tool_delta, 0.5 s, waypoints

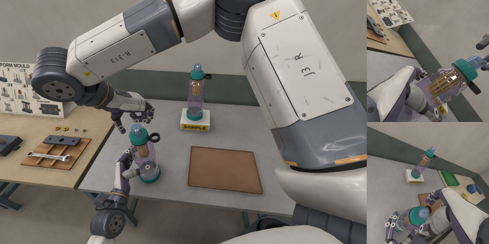R -145 325 330, -1 100 0, 77 1 64, 60, tips 15 9 125, 23 85 125, 6 85 125, -10 41 63, -22 40 56. L -150 491 329, 71 -4 70, 70 2 -71, 96, tips 15 12 123, 21 -105 124, 4 -106 126, -13 -106 121, -28 -104 102. Base. Head -25 44. Camera 632, 0 69 72, 100 0 0

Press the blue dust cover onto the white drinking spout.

R500499443500500500499t500500500i500500500m500500500r500499503l500500502 L500500422t500500500i500500500m500499500r500499500l500499500 B500500500
